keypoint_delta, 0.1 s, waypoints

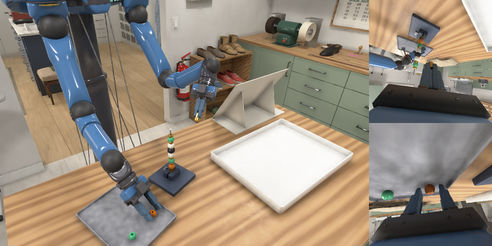R -108 705 567, 59 73 -33, 49 0 87, 42. L 54 488 863, -26 67 -69, 94 0 -35, 5. Base. Camera 730, 0 52 85, 100 0 0

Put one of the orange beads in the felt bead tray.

R500492502500500500500500500 L499499500495501503504501499 B500500500
